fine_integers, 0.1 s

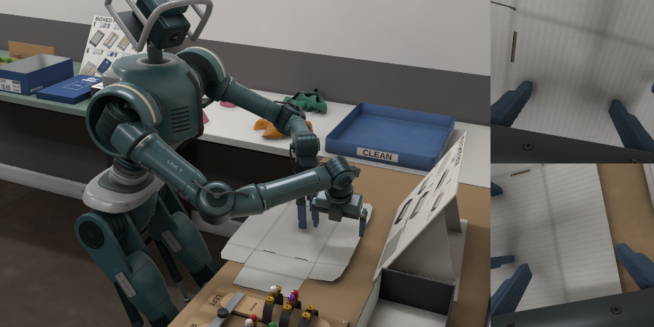R 558 -15 42, -2 41 -91, 100 1 -2, 110. L 455 64 14, 9 0 -100, 0 -100 0, 100. Base. Camera 841 -1483 853, -32 86 -40, 93 36 2
55820,-1502,4226,-19721,-19899,-3982,11000,45474,6369,1434,31383,43,1432,9950,0,0,0

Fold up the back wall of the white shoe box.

56664,-3975,2524,-19664,-19855,-3898,11000,45711,6428,-247,31382,134,1518,9966,19,0,0
